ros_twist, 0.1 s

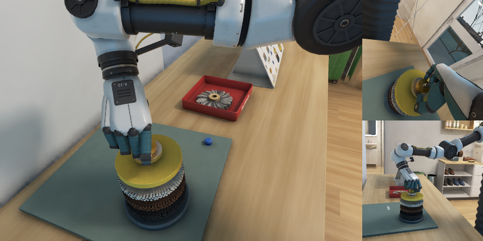R 523 -400 948, 0 0 -100, 3 100 0, 27, tips 16 18 107, 16 76 107, 6 43 74, -10 40 66, -21 39 60. Base. Camera 513 -91 1250, -15 -77 -62, -97 24 -6

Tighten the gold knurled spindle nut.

twist: {linear: {x: 0.000, y: 0.000, z: 0.000}, angular: {x: 0.00, y: 0.00, z: 0.00}}
gripper: {position: 0.027}
thumb: {thumb_x: 0.000, thumb_y: 0.000, thumb_z: 0.000}
index: {index_x: 0.000, index_y: 0.000, index_z: 0.000}
middle: {middle_x: 0.000, middle_y: 0.000, middle_z: 0.000}
ring: {ring_x: 0.000, ring_y: 0.000, ring_z: 0.000}
little: {little_x: 0.000, little_y: 0.000, little_z: 0.000}
cmd_vel: {linear: {x: 0.000, y: 0.000}, angular: {z: 0.00}}
